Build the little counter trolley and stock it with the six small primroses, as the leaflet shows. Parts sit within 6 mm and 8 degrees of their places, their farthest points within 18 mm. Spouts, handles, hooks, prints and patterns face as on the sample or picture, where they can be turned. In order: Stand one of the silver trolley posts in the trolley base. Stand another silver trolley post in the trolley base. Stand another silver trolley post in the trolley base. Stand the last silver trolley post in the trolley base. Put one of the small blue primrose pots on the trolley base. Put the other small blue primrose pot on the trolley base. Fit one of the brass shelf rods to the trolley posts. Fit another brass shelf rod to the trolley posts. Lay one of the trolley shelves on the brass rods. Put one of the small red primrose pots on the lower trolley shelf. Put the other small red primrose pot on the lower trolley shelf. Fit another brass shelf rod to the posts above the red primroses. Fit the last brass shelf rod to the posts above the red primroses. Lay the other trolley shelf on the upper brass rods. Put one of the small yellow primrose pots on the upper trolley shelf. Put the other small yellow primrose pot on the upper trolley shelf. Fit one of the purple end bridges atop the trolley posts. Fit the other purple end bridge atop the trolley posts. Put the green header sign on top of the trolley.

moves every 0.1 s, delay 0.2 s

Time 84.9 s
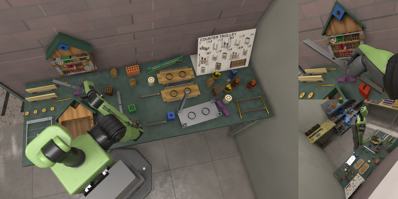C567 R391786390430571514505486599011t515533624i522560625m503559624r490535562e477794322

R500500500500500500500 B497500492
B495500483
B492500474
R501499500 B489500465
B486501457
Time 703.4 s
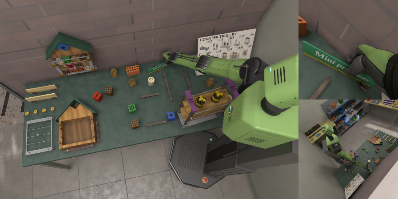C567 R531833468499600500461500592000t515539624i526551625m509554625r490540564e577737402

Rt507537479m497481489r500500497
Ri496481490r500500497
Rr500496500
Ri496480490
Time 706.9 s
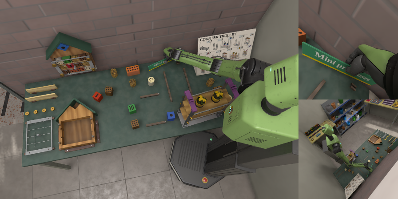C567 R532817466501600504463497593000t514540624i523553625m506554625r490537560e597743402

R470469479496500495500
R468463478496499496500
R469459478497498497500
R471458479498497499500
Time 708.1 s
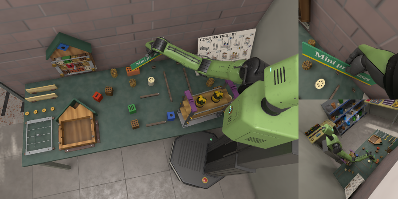C567 R501767442506600497454505589000t514540624i523553625m506554625r490537560e577739399

R492449479502496506500
R495449479502496507500
R498450479502496507500
R500452480503496507500
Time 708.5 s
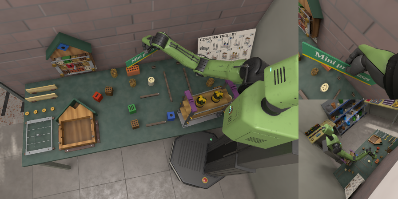C567 R497748435498600500450499586000t514540624i523553625m506554625r490537560e573737399

R502459482503497507500
R503468485502498506500
R503478490501498504500
R502487494501499503500
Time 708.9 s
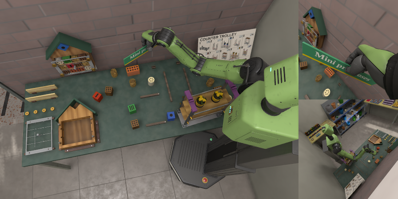C567 R496726426486599505445488583000t514540624i523553625m506554625r490537560e568734399

R500494497
R500498499
hold
hold
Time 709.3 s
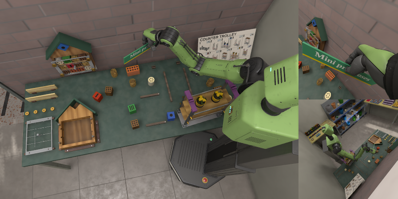C567 R497721423482598506445485582000t514540624i523553625m506554625r490537560e567733399

B500500498
B500500490
B500500479
B500500468
B500500458
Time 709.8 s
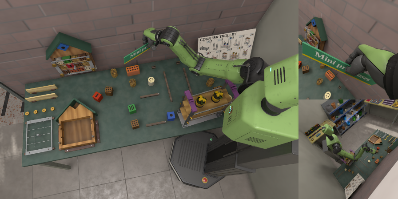C567 R499721425482598506446485583000t514540624i523553625m506554625r490537560e570733400

R501500501 B500500449
B500500441
R501500500 B500500434
B500500428
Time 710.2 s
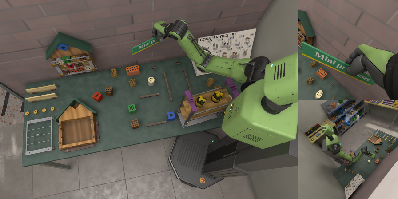C567 R515721440483598508458485590000t514540624i523553625m506554625r490537560e584733406

R502499500500500500500 B500500423
B500500420
B500500419
B500500420
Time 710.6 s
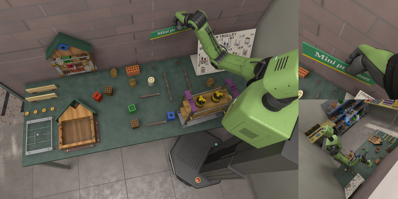C567 R547721458486598512479485597000t514540624i523553625m506554625r490537560e607733410

B500500422
B500500425
B500500429
B500500434
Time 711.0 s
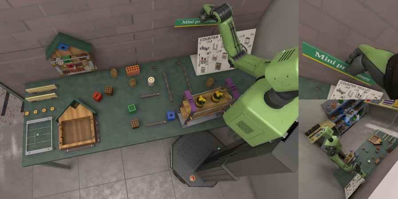C567 R584721469489598515502485599000t514540624i523553625m506554625r490537560e630733408

B500500442
R499500500 B500500451
B500500461
B500500471
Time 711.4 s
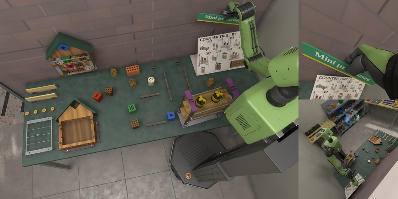C567 R615721472492598517520485597000t514540624i523553625m506554625r490537560e648733404

B500500481
R499500500
R498500500 B496500499
B488500501
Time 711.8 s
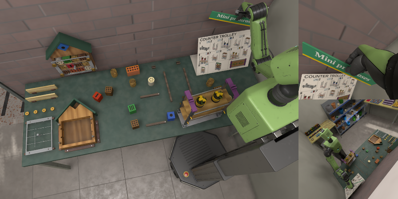C567 R627721471493598517528485595000t514540624i523553625m506554625r490537560e654733401

B479500501
B470500500
B461500500
B453500500
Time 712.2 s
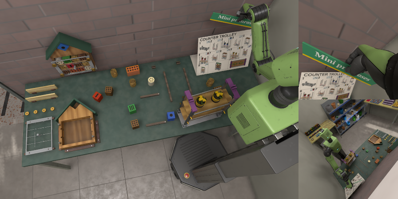C567 R629722466493598517528486595000t514540624i523553625m506554625r490537560e657733394

B446500501
B441500501
B436500501
B433500500
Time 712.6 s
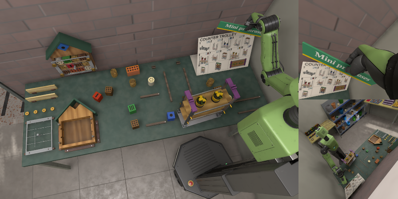C567 R638722447493598517528486595000t514540624i523553625m506554625r490537560e666733374

B430500500
B430500500
B430500500
B431500500
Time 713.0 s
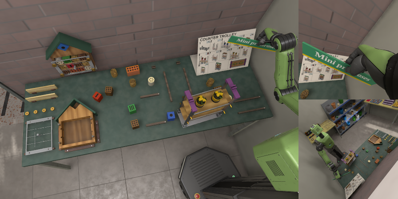C567 R649721424493598517528485595000t514540624i523553625m506554625r490537560e676733354

B433500500
B437500501
B443500501
R499500501 B450500500
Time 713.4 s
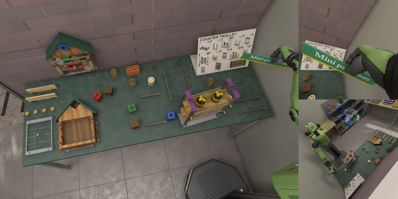C567 R663721393493598517528485595000t514540624i523553625m506554625r490537560e691733321

B457500500
B464500500
B473500500
B482500500
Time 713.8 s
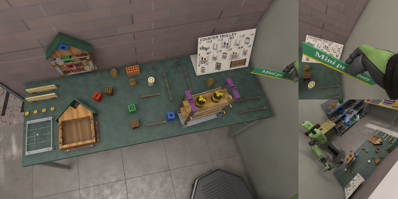C567 R671721376493598517527485595000t514540624i523553625m506554625r490537560e697733307

B491500500
B498500505
B501500515
B501500529
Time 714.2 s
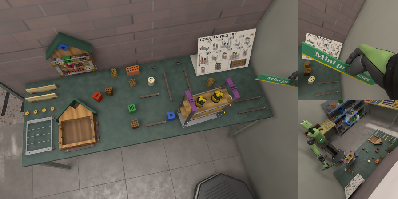C567 R675721368493598517527485595000t514540624i523553625m506554625r490537560e701733299

B500500543
R498499498500499500500 B500500555
B500500564
B500500570
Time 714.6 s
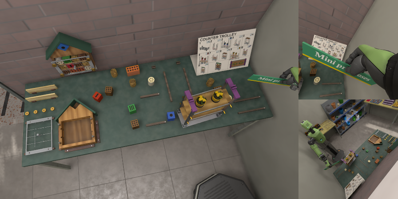C567 R658721370491598516518485597000t514540624i523553625m506554625r490537560e689733304

R499500501 B500500574
B500500576
B500500575
B499500570
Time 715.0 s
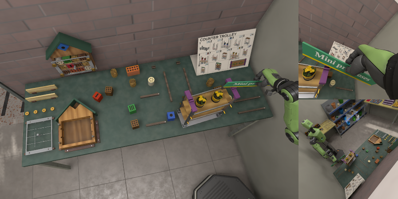C567 R623721366488598514496486599000t514540624i523553625m506554625r490537560e667733307

B500500563
B500500554
B500500543
R501500500 B500500530
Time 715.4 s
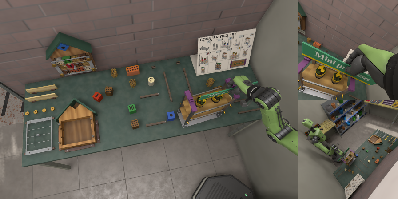C567 R592721354486598511477485596000t514540624i523553625m506554625r490537560e647733307

B500500516
R502499500
R502500500500500500500
R501500500
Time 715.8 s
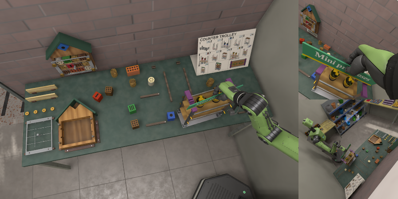C567 R580721349485598510469485594000t514540624i523553625m506554625r490537560e642733306

hold
hold
hold
hold
